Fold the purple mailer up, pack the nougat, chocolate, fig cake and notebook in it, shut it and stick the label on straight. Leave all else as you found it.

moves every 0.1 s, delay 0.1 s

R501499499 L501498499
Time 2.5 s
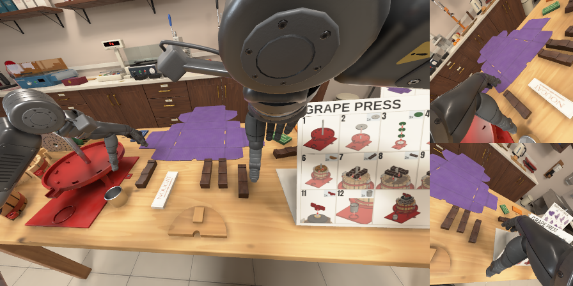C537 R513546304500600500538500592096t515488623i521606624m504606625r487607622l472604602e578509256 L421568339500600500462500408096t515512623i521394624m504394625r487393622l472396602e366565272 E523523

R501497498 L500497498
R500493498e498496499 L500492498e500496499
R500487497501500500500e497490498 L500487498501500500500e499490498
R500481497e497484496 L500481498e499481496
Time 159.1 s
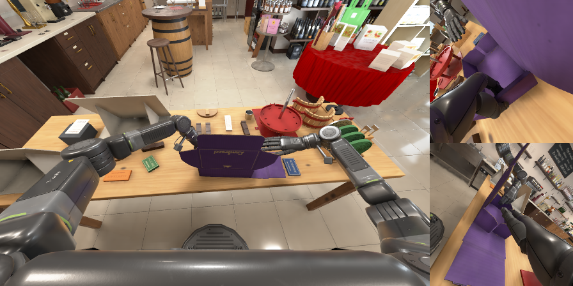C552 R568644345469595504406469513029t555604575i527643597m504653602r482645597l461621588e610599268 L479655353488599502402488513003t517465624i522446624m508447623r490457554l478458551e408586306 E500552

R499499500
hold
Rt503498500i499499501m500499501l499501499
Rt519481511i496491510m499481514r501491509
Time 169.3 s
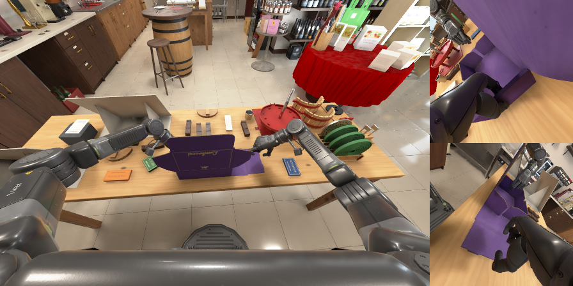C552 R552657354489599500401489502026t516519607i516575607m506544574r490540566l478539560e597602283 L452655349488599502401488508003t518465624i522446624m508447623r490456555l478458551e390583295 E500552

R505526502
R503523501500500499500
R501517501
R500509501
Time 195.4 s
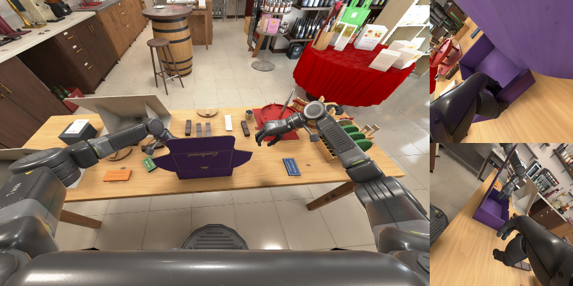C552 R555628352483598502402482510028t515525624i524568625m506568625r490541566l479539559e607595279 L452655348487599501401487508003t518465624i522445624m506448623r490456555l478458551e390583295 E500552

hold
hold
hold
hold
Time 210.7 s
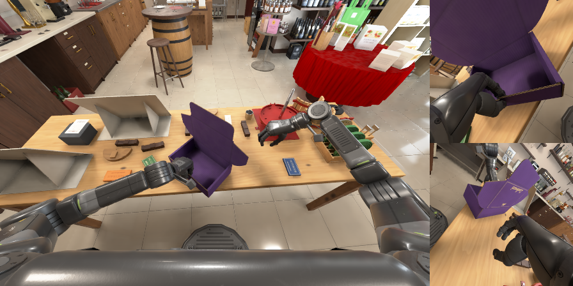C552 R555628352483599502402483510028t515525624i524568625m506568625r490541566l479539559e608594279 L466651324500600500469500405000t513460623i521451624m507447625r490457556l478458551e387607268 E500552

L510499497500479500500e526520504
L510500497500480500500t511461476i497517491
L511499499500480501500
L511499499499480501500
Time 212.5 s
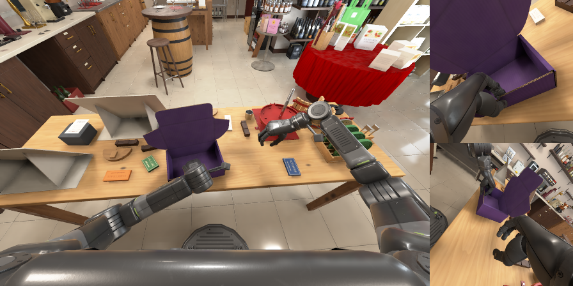C552 R555628352483598502402483510028t515525624i524568625m506568625r490541566l479539559e607594279 L477651324500600500538500408000t514460623i521450625m506448625r490457556l478458551e416623270 E500552

Lt501501500i504499500
Lt500501500i501498500m500498500
Lt500501500i500498500m500498500
Lt500505500i500493500m500494500r500501501l500501501
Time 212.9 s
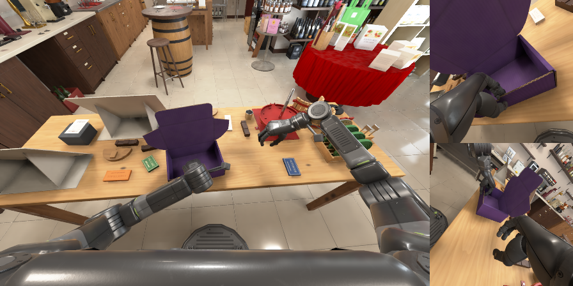C552 R555628352483598502402483510028t515525624i524568625m506568625r490541566l479539559e607594279 L477651324500600500538500408002t514463624i523447625m506445625r490457556l478458551e416623270 E500552

Lt501512500i500488500m500489500r500500503
Li501486500m500488500r500501504l500501504
Lr500501503
Lr500502506l501501506
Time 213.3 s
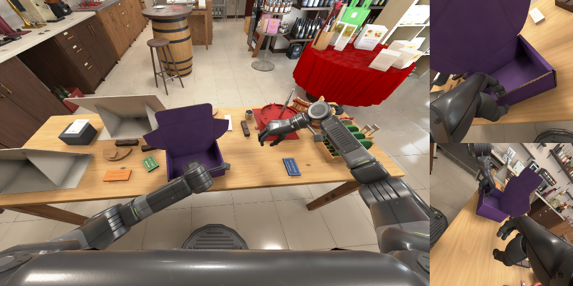C552 R555628352483598502402483510028t515525624i524568625m506568625r490541566l479539559e607594279 L477651324500600500538500408022t515473624i523436625m506435625r490457559l478460552e416623270 E500552

hold
Lr500501504l501501504
L500499499
Lr500500501
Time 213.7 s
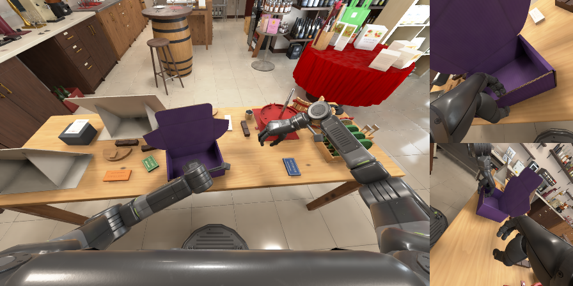C552 R555628352483598502402483510028t515525624i524568625m506568625r490541566l479539559e607594279 L477651324500600500538500408029t515476624i524432625m506432625r490459565l479461559e416623270 E500552

Lr500500501
L499498500
L499493500e499497505
L499485499
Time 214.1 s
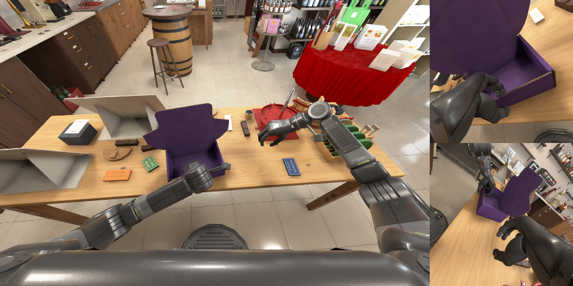C552 R555628352483598502402483510028t515525624i524568625m506568625r490541566l479539559e607594279 L477651324500600500538500408029t515476624i524432625m506431625r490460566l479461560e416623270 E500552

L499475499
L499467499
L501465500500501500500e524509495
L501470500e548525467
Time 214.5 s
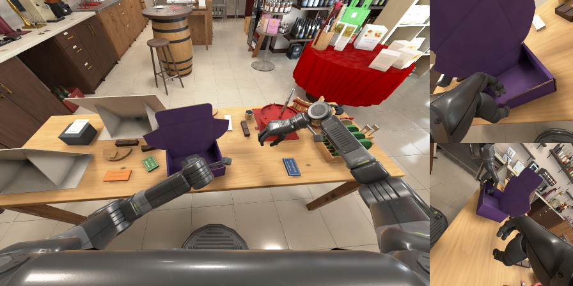C552 R555628352483599502402483510028t515525624i524568625m506568625r490541566l479539559e607594279 L478639324500600500538500407029t515476624i524432625m506431625r490460566l479461560e420623273 E500552

L499484498e544524464
L496493497500499501500e523511481
L497498499e505502496
hold
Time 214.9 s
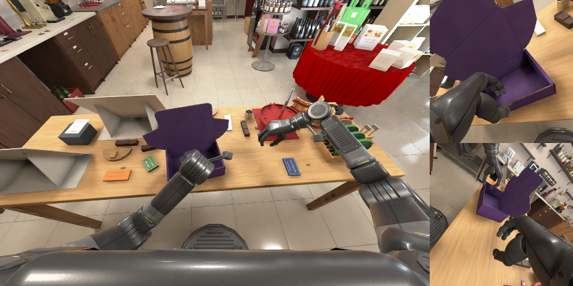C552 R555628352483598502402483510028t515525624i524568625m506568625r490541566l479539559e607594280 L477634324500600500538500407029t515476624i524432625m506431625r490460566l479461560e431628264 E500552

hold
hold
hold
L494499498501503500500
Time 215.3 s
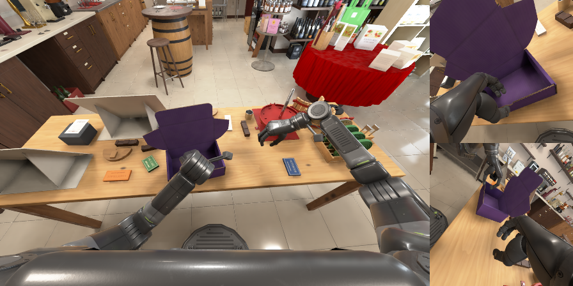C552 R555628352483599502402483510028t515525624i524568625m506568625r490541566l479539559e607594279 L477634324500600500538500407029t515476624i524432625m506431625r490460566l479461560e431628264 E500552

L488498496502507500500
L480497494504512499500
L474496492506516499500
L470496491507519499500
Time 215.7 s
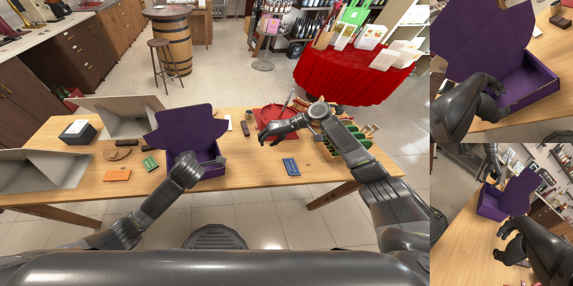C552 R555628352483598502402483510028t515525624i524568625m506568625r490541566l479539559e607594279 L471634322500600505524505403029t515476624i524432625m506431625r490460566l479461560e419628259 E500552

L470496491508519499500
L471496496507519499500
L472496501507520499500e439470479
L470496504507520499500e436460479
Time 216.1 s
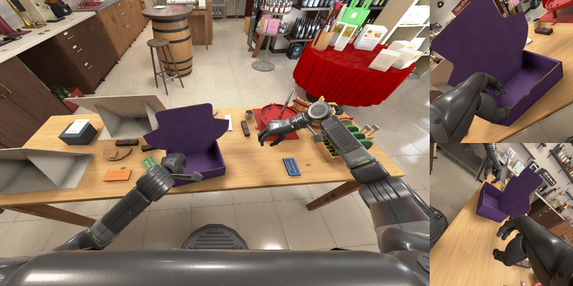C552 R555628352483598502402483510028t515525624i524568625m506568625r490541566l479539559e607594280 L461632321503599513501513401029t515476624i524432625m506431625r490460566l479461560e403623251 E500552

L467496503507520498500
L465496496507519498500
L465496489508519499500
L468496480508519499500
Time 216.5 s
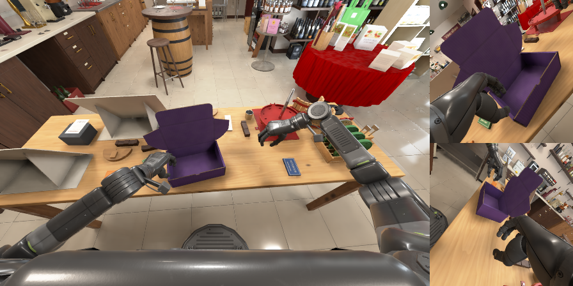C552 R555628352483599502402483510028t515525624i524568625m506568625r490541566l479539559e608594279 L448631321510597521474523406029t515476624i524432625m506431625r490460566l479461560e378605242 E500552

L473496477507519499500e458411482
L481496482505515499500e472424495
L487497490504512499500e485446501
L489498495503509499500e494467499
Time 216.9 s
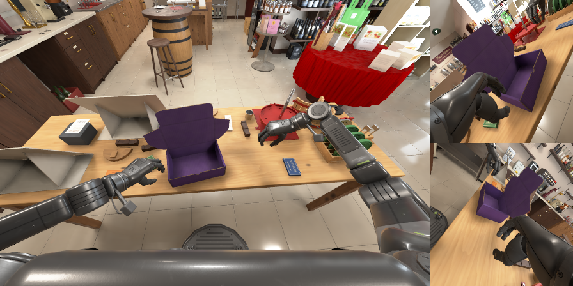C552 R555628352483599502402483510028t515525624i524568625m506568625r490541566l479539559e608594280 L438629314517595527452532418029t515476624i524432625m506431625r490460566l479461560e360568234 E500552

L491499497502507500500e496478498
L494499498502505500500
hold
L499500499
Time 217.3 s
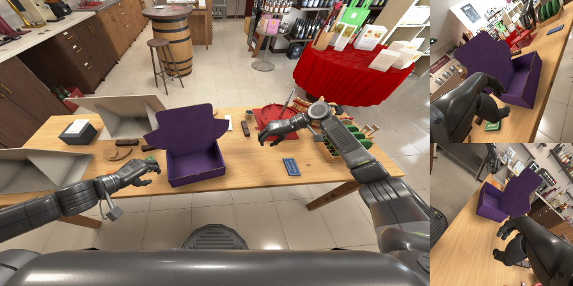C552 R555628352483599502402483510028t515525624i524568625m506568625r490541566l479539559e608594280 L435629313519594528446534423029t515476624i524432625m506431625r490460566l479461560e359562234 E500552

hold
hold
L500499500
hold
hold
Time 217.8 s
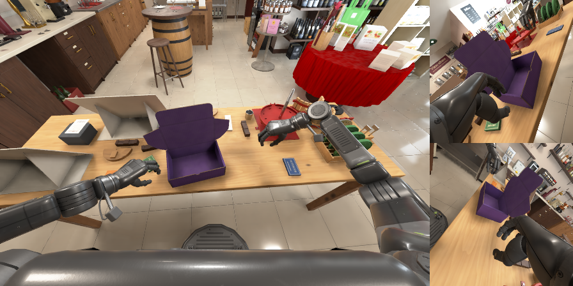C552 R555628352483599502402483510028t515525624i524568625m506568625r490541566l479539559e608594280 L435629313519594528446534423029t515476624i524432625m506431625r490460566l479461560e359562233 E500552

B501500501
B507499508
B520496520
B534494535
